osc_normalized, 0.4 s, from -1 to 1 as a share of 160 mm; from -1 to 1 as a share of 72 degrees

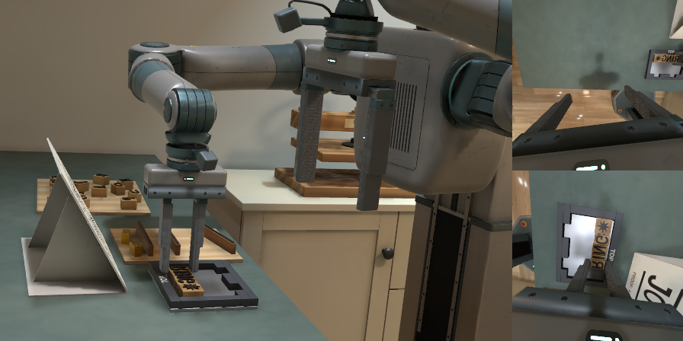R 562 45 36, 0 0 -100, 99 -17 0, 38. L 528 423 261, 0 0 -100, 0 -100 0, 128. Base. Camera 1073 1214 467, -47 -86 -20, -88 46 9

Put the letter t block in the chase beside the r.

[0.020, -0.338, 0.141, -0.001, 0.001, -0.282, 0.28, 0.000, 0.000, 0.000, 0.000, 0.000, 0.000, -1.00, 0.000, 0.000, 0.000]
